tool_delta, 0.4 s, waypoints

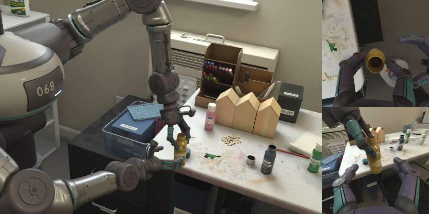R 61 548 750, 67 14 73, 73 0 -68, 60, tips 0 -36 96, 8 36 96, -8 36 96. L 89 537 789, 32 91 -26, -62 -1 -78, 26, tips 0 19 95, 8 -18 96, -8 -19 97. Camera 660, 3 48 88, 100 -7 0

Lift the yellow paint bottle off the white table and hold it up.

R499500538500500500491t500504500i500495500m500495500 L503505501500501502485t500482493i500514495m500515495
